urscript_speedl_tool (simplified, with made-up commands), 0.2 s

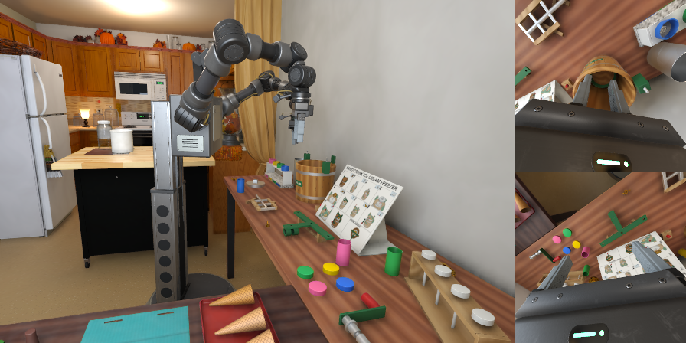R 150 107 1045, 0 100 0, 4 0 100, 110. L 219 196 1646, 0 100 0, 48 0 88, 32. Base. Camera 519, 1 22 98, 100 -3 0

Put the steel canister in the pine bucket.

right: speedl(in_tool([0.000, 0.000, 0.000, 0.00, 0.00, 0.00]), a=5)
right: rq_move(0)
left: speedl(in_tool([0.074, 0.189, 0.059, 0.01, 0.00, 0.70]), a=5)
left: rq_move(182)
set_base([0.000, 0.000, 0.00])
